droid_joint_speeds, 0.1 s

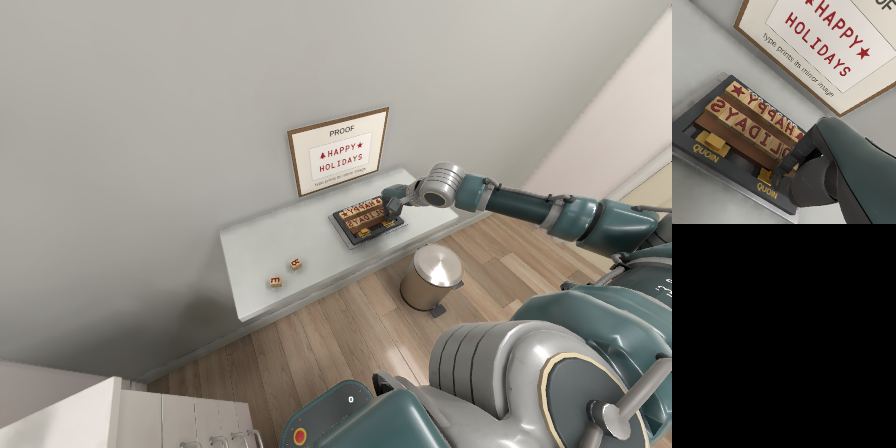R joints 107 100 -120 121 60 -47 34, 428 -395 890, 1 -1 -100, 100 -3 1, 0, tips 15 41 124, 17 51 126, 7 43 69, -10 41 62, -22 40 56. Torso joints 668. Camera 117 -42 1385, 56 -31 -76, -49 -87 0

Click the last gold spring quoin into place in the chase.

[-0.05, -0.04, -0.06, -0.05, -0.07, 0.10, 0.06, 1.00, 0.003, 0.021, -0.005, 0.005, -0.015, -0.010, 0.000, 0.000, -0.013, 0.000, 0.000, 0.000, 0.008, 0.006, -0.013, -0.001]
